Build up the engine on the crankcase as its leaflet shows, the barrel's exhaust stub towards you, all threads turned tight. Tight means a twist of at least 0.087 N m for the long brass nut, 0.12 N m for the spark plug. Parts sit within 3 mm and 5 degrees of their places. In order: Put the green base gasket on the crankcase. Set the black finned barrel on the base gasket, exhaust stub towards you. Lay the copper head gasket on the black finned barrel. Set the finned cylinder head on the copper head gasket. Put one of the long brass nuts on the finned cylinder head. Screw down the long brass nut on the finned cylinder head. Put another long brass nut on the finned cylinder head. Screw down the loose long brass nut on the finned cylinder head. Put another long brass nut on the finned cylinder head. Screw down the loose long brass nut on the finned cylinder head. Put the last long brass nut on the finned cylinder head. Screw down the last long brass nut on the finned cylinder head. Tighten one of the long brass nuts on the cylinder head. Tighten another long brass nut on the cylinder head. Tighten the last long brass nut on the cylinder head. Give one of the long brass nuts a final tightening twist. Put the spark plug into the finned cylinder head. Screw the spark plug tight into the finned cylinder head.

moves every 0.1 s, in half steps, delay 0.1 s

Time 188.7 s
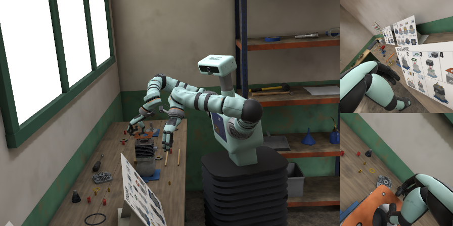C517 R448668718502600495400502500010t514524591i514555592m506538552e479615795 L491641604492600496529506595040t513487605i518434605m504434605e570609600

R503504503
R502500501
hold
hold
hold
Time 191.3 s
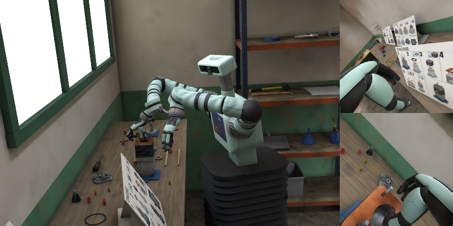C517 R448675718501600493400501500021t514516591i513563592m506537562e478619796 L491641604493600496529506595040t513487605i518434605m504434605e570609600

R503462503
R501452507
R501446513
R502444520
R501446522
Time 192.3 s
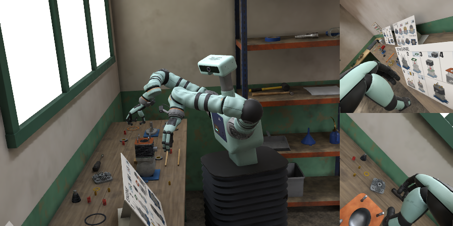C517 R448655723501600493400501500021t514516591i513563592m506536562e483610801 L491641604493600496529506595040t513487605i518434605m504434605e570608600

hold
B500501494
B499502484
B499502473
B499503463
B498504453
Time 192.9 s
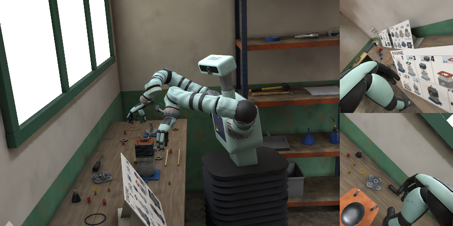C517 R448655730500600493400501506021t514516591i513563592m506536562e487610805 L484641609492600497535506593040t513487605i518434605m504434605e565609600

R501498503 B498505444
B498505437
B498506431
B498507426
B498507424
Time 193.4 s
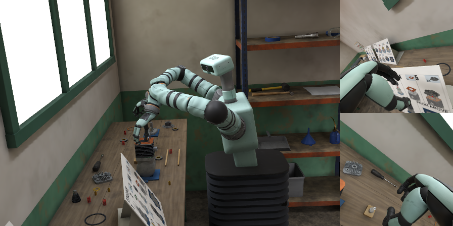C517 R454655758498600493404501530021t514516591i513563592m506536562e508610820 L460641632492600498556506583040t513487605i518434605m504434605e538608604

B497506424
B497506425
B498506428
B498506432
B498506438
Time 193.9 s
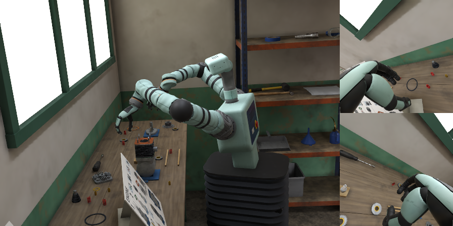C517 R470655789496600493417501556021t514516591i513563592m506536562e540610833 L440641666491600501577506563040t513487605i518434605m504434605e506608617

B498505445
B498504453
B499503463
B499502474
B499501485
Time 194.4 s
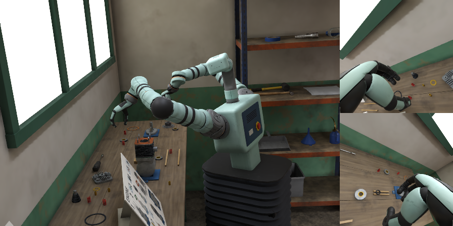C517 R484655805495600494428501570021t514516591i513563592m506536562e563610836 L432641690492600502588506548040t513487605i518434605m504434605e487608631

hold
hold
hold
hold
hold
R506492511502504501500 L497508503t500502500i500498500m500498500
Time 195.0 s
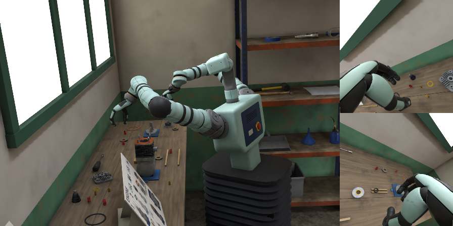C517 R486655807495600494430501571021t514516591i513563592m506536562e566610836 L432641693492600503588506546040t513487605i518434605m504434605e485608633

R508486523505512504500 L486522507504502502500t500503500i500497500m500497500
R512478542508520508500 L473542512506502507500
R516472559509526508500 L462558518508502512500
R519466573511532509500 L454568522510504517500m500499500
R519464582511534511500 L451574523511506520500
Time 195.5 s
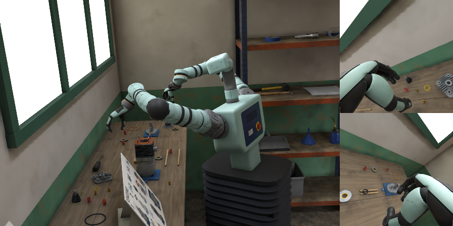C517 R487651816490600500440494580021t514516591i513563592m506536562e570607837 L425651695488599506589508546046t513490605i518431605m504432605e482611635

R520462585511532511500 L449576522510506513500
R521462587512532512500 L449574524508506506500
R522462590512534514500 L449572524505504493500
R523462588511534515500 L449572522502504481500
R521462587510532517500 L453568519500504474500
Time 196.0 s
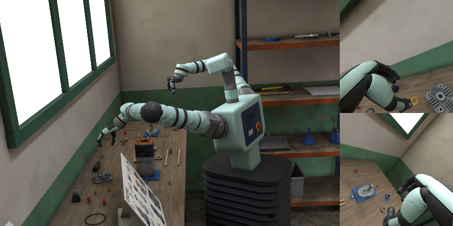C517 R492642840481597514470481593021t514516591i513563592m506536562e579605838 L410672702482597514590510543046t513490605i518431605m504431605e474616641

R520464585508532517500 L455566518500504470500e462518562
R520468576509532515500 L458564517499504467500
R517472566509530515500 L461564516499504467500
R513478547505522513500 L463568515500504470500
R508486527505512509500 L465568516500502474500
